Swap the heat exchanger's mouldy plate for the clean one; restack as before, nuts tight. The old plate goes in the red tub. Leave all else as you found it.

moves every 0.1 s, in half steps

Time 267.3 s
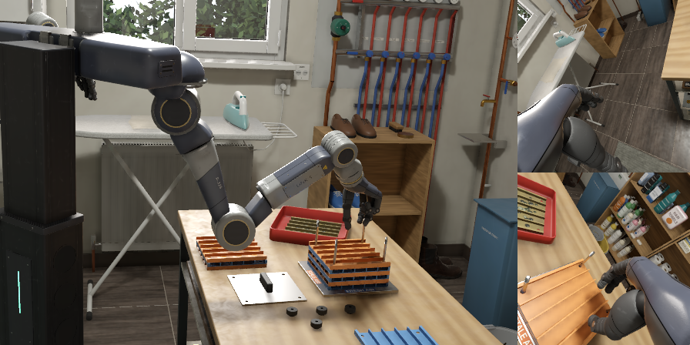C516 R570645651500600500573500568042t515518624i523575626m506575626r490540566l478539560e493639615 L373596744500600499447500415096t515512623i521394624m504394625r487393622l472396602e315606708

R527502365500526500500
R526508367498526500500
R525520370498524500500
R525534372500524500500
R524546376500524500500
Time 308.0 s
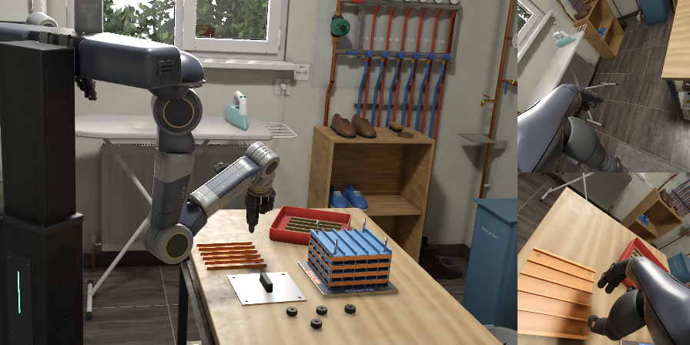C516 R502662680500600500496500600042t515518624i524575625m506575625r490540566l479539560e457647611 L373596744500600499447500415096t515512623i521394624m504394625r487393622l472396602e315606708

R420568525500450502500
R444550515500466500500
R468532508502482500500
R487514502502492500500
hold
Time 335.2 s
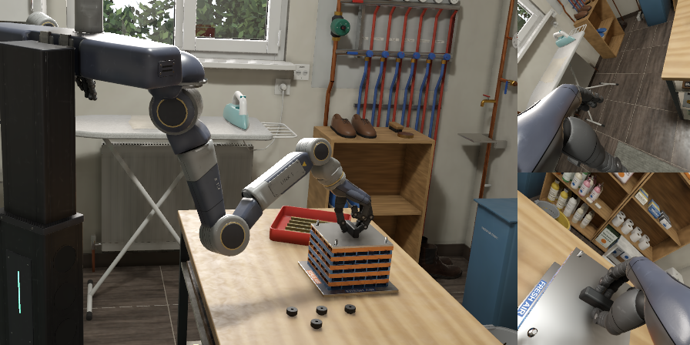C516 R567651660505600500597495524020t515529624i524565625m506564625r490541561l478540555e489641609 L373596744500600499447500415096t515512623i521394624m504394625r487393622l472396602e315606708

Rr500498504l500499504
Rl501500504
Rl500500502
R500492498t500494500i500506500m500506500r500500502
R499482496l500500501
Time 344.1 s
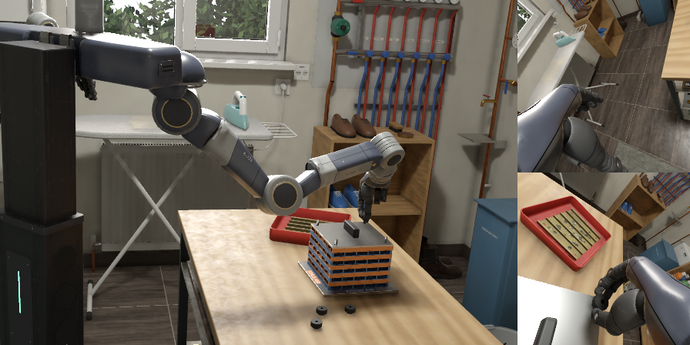C516 R579649680500600500502500600018t515529624i524562625m506563625r490543556l478542551e517620619 L374596744500600499447500415096t515512623i521394624m504394625r487393622l472396602e315606707

hold
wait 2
R496498499
Rt500511497
hold
hold
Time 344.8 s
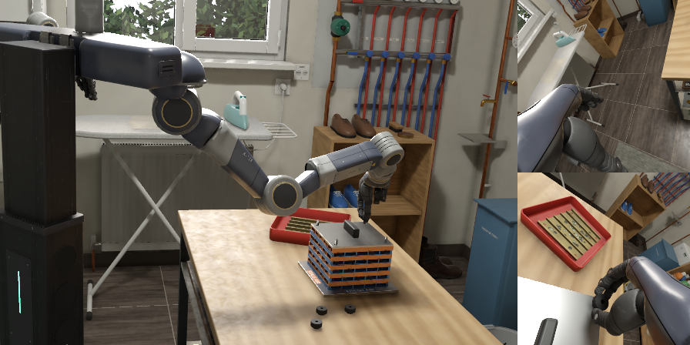C516 R579649680500600500502500600018t514529624i524562625m506563625r490543556l478542551e517620619 L374596744500600499447500415096t515512623i521394624m504394625r487393622l472396602e315606707

R498502498
R498508498
R500510498
R500508500500504500500
R498504500500526500500e484518489
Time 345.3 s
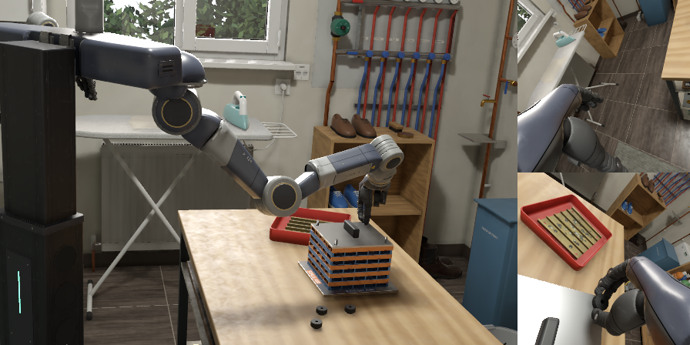C516 R579651680500600500503500600018t514528624i524561625m506562625r490543556l478542551e517621619 L374596744500600499447500415096t515512623i521394624m504394625r487393622l472396602e315606707

R498500498500552500500
R500500498500570500500
R500502498500576500500
R500500498500578500500
R500500498500580500500t503511498i499496499
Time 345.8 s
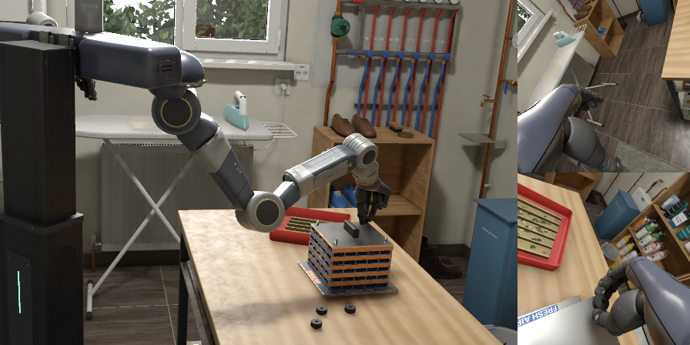C516 R579651680500600500561500580018t513529624i524561625m507563625r490543556l478542551e507630618 L373596744500600499447500415096t515512623i521394624m504394625r487393622l472396602e315606707

R498502498500580500500
R498500498500574500500t502509498i499497499m500495498
R498500498498546500500t500503499i500499499m500498499
Rt499499500i500500499m500501500
R498500498500502500500t500497500i500502500m500502500
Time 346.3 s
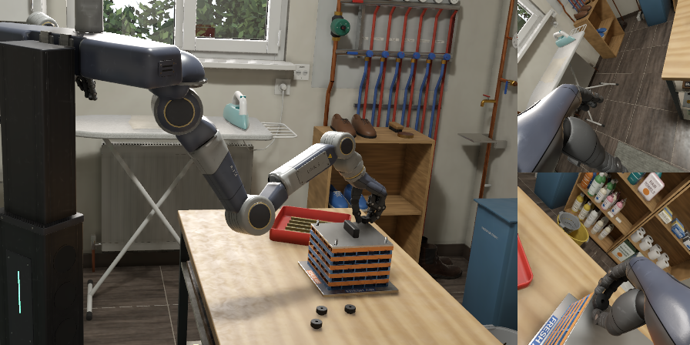C516 R579651680500600500592500540020t513528624i524562625m507564625r490543556l478542551e502633622 L373596744500600499447500415096t515512623i521394624m504394625r487393622l472396602e315606707

Rt500497500i500502500m500502500
Ri500502500m500502500
Rt500500499
Rt500501500
Ri500502500m500501500r500499501l500499501
R500498498t501500501r500499502l500500503
Rr500498506l500499504
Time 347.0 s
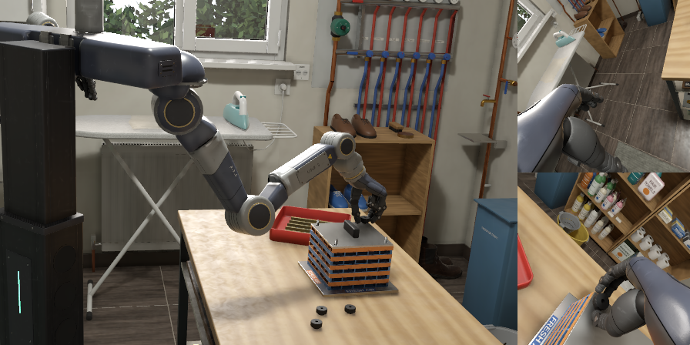C516 R579651680500600500592500540025t513526624i524566625m507567626r490542557l478542552e502633622 L374596744500600499447500415096t515512623i521394624m504394625r487393622l472396602e315606707

Rr500499504l501498506
Rt501500500r500498506
R503500496r500499505l500499502
R518498483l500500502
R530496473
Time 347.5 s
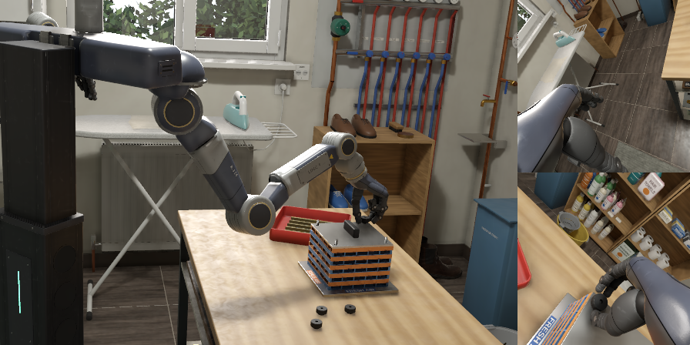C516 R580651678500600500592500540027t515525625i524567625m507567626r490540565l478540558e503633622 L373596744500600499447500415096t515512623i521394624m504394625r487393622l472396602e315606707

R513498494r500500501
R489498526t500502500
R479498545l501499501
R476498548t505503500
R468500526t507507499
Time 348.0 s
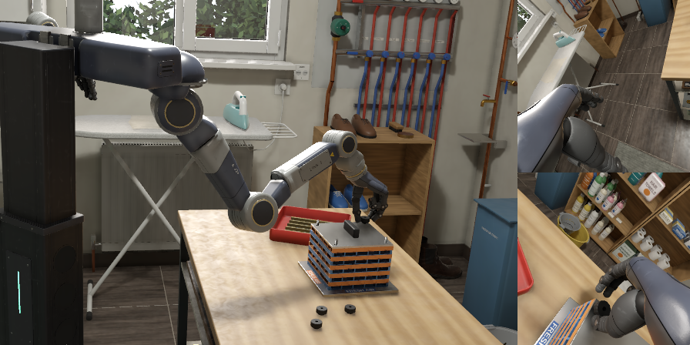C516 R579651684500600500591500540029t513522625i524567625m507567626r490540566l479539560e504632624 L373596743500600500447500415096t515512623i521394624m504394625r487393622l472396602e315606707

R462500495
R480500468t501501500
R507498454t499499500
R519500445m499497499e504500478
R521502447m498492498
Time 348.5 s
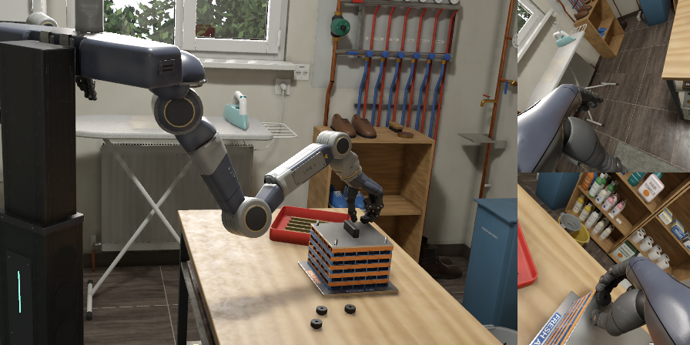C516 R577651678501600501591499541030t515527624i525571626m507573627r490540566l479539560e501635621 L373596744500600499447500415096t515512623i521394624m504394625r487393622l472396602e315606707

R531502469m499492498
R536502501i498493499m500498499
R517498528m500501500
R490498541
R479500547i500501500
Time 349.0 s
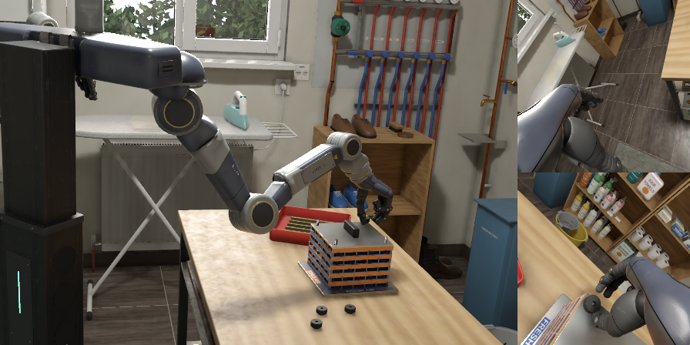C516 R582651679500600500592500540027t510524624i524566625m506567625r490540566l479539560e504632622 L374596743500600499447500415096t515512623i521394624m504394625r487393622l472396602e315606708

R477498546t505502500
R469498524t508507500
R463500493
R482500468t501501500
R509498455t499500500
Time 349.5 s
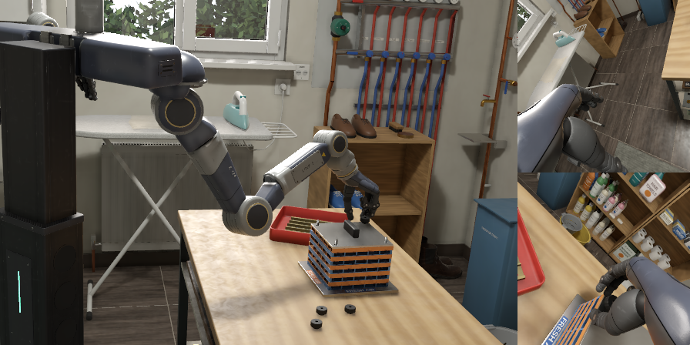C516 R575651683501600500591499541027t516527624i524568625m507570626r490540566l479539560e501635622 L373596744500600499447500415096t515512623i521394624m504394625r487393622l472396602e315606707

R519500445
R519502447m499493498
R528502471i499496500m499493498
R536502501i498492499m500498499
R519498528i499496500m500501500
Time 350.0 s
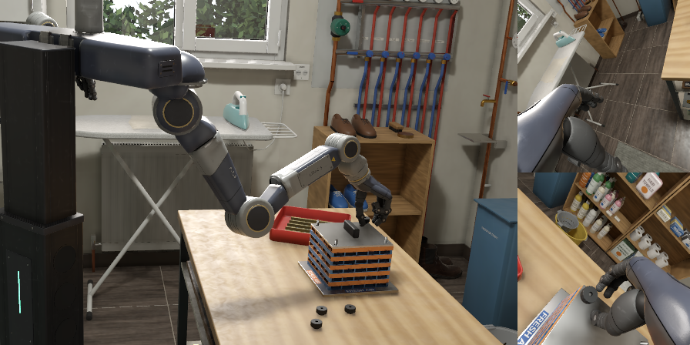C516 R582651675500600500592500540025t515527624i524568625m506566625r490540566l479539560e503633621 L373596743501600500447500415096t515512623i521394624m504394625r487393622l472396602e315606707

R490498541i500499500
R479498545
R477498546e504494513
R469498524t508506500i500501500
R463500493
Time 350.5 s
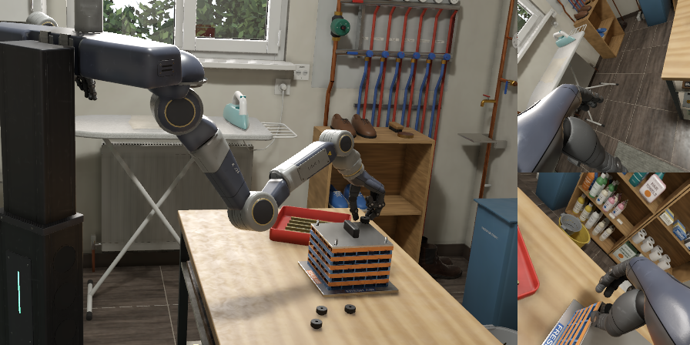C516 R577651685500600500591500540026t515526625i524567625m506568625r490540566l479539560e503632624 L373596744500600499447500415096t515512623i521394624m504394625r487393622l472396602e315606707

R482500468t501501500
R509498455t499500500
R519500445m500496500
R519502447m499492499
R530502471m499493499
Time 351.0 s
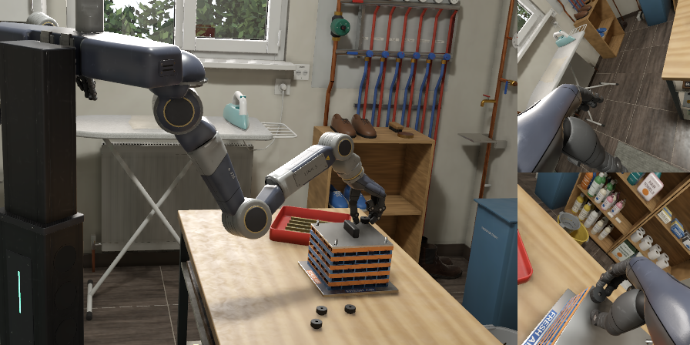C516 R578651676501600500591499541029t515527625i525574626m507568626r490540566l479539560e500635620 L374596744500600499447500415096t515512623i521394624m504394625r487393622l472396602e315606707

R536502501i499492499m500498500
R517498528m500501500
R490498541i500499500
R481498545i500501500
R479498547
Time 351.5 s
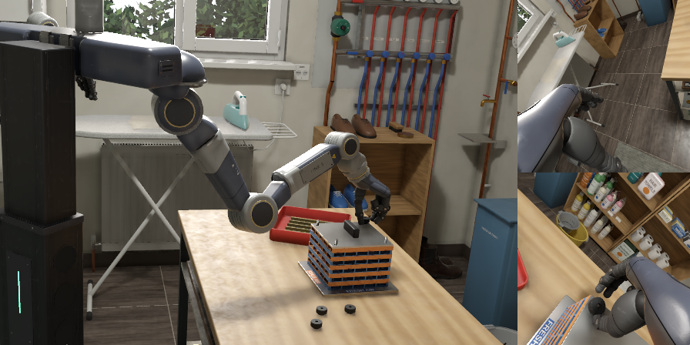C516 R581651681500600500592500540031t509521625i524566625m506567626r490540566l479539560e504632623 L374596743500600500447500415096t515512623i521394624m504394625r487393622l472396602e315606707

R469498524t507507499
R461500492
R480500468t501501500
R509498457t499499500
R521500445
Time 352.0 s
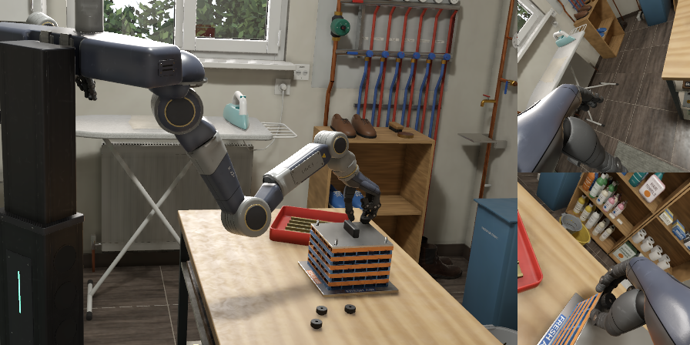C516 R576651681501600500591499541029t516527624i524567625m507574627r490540566l479539560e500635622 L373596744500600499447500415096t515512623i521394624m504394625r487393622l472396602e315606707

R517502444m499492498
R508502461m499493497
Ri498492499m500498499
Ri498491498m500501500
Ri499491498
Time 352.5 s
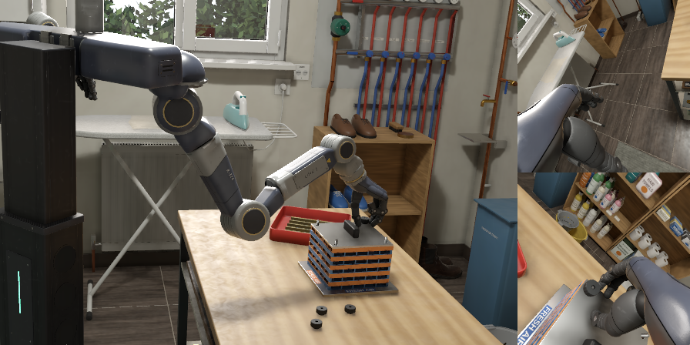C516 R578651673500600500592500540027t515526624i524571626m506566625r490540566l479539560e500635619 L374596743500600500447500415096t515512623i521394624m504394625r487393622l472396602e315606707

hold
Ri500492498
R500498500
R516498513
R527498528i499493499e533478510
